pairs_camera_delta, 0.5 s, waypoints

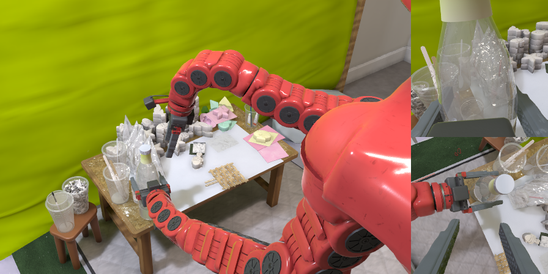R -101 22 1244, -25 69 68, -9 -71 69, 54. L -188 129 1408, -34 -35 87, 94 -19 29, 72. Camera 1099, 2 -79 -61

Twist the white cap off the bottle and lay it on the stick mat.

R: position x=+0 y=+1 z=-1 rotation rx=+0.0 ry=+0.0 rz=+0.0 | L: position x=+0 y=+1 z=+0 rotation rx=-0.3 ry=+0.0 rz=-0.1 grip=-10
